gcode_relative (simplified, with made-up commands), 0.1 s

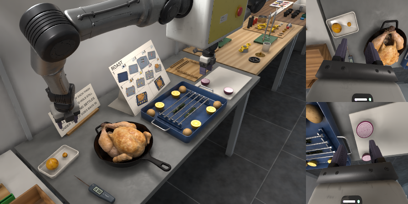R 161 -341 132, 0 0 -100, 2 -100 0, 60. L 266 533 230, 30 -6 -95, -22 -98 0, 50. Base. Camera -490 858 875, 54 -60 -60, -74 -67 0

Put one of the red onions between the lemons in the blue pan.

T1 G91 G1 X-1.4 Y-6.4 Z1.0
